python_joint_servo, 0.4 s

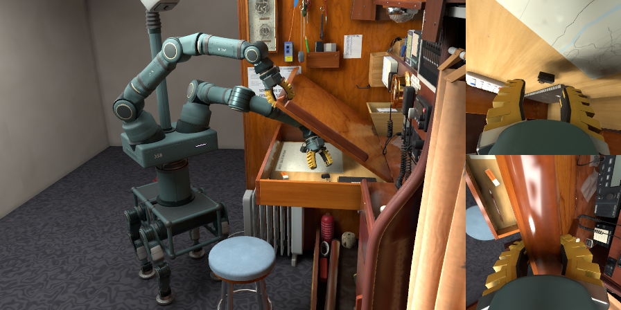R joints -46 57 -24 54 12 54 72, 653 208 1075, 34 34 -88, 62 62 48, 37. L joints -8 86 -84 93 123 73 -111, 606 446 743, 59 -13 -80, 21 98 0, 53. Torso joints 23. Camera 1786 -707 1410, -80 48 -35, 53 84 -5
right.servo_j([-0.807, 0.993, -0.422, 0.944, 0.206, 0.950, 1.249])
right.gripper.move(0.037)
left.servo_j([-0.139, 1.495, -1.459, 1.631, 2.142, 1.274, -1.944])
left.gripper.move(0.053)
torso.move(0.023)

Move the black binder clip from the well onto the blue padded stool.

right.servo_j([-0.803, 1.003, -0.421, 0.911, 0.208, 0.967, 1.252])
right.gripper.move(0.000)
left.servo_j([-0.096, 1.543, -1.435, 1.497, 2.165, 1.203, -1.874])
left.gripper.move(0.052)
torso.move(0.021)
